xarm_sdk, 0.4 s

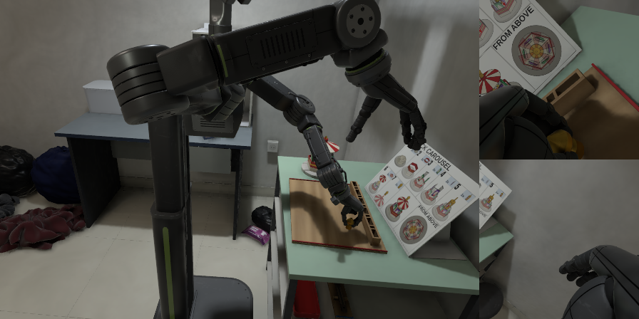R 370 -433 521, 0 0 -100, 100 0 0, 81, tips 13 -10 103, 18 89 104, 3 90 105, -11 90 102, -24 88 86. L 520 -53 49, 0 0 -100, -100 1 0, 11, tips 13 -26 104, 20 -50 105, 5 -48 106, -8 -34 52, -18 -33 46. Base. Camera 139 -934 720, -1 89 -45, 100 4 5
right.set_servo_cartesian([370.0, -433.2, 520.9, -179.9, -0.2, 90.0])
right.set_gripper_position(850)
right.move_thumb(12.5, -10.4, 103.3)
right.move_index(17.7, 89.0, 104.3)
right.move_middle(3.3, 89.6, 105.3)
right.move_ring(-10.5, 89.9, 102.2)
right.move_little(-23.7, 87.8, 85.8)
left.set_servo_cartesian([519.5, -53.3, 48.6, -179.9, 0.0, -90.7])
left.set_gripper_position(111)
left.move_thumb(13.1, -25.7, 104.1)
left.move_index(19.8, -49.7, 104.9)
left.move_middle(4.7, -47.9, 105.6)
left.move_ring(-8.3, -34.0, 51.6)
left.move_little(-17.8, -33.3, 46.4)
base.move(0.0, 0.0, 0.0)

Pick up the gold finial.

right.set_servo_cartesian([370.2, -432.1, 521.4, -179.9, -0.1, 90.0])
left.set_servo_cartesian([516.9, 50.5, 90.7, -180.2, 0.0, -90.6])
left.set_gripper_position(4)
left.move_thumb(13.2, -39.8, 100.1)
left.move_index(18.8, -43.3, 102.5)
left.move_middle(5.0, -39.0, 101.6)
left.move_ring(-8.2, -34.0, 48.4)
left.move_little(-18.0, -34.5, 43.2)
base.move(0.1, -0.1, 0.0)
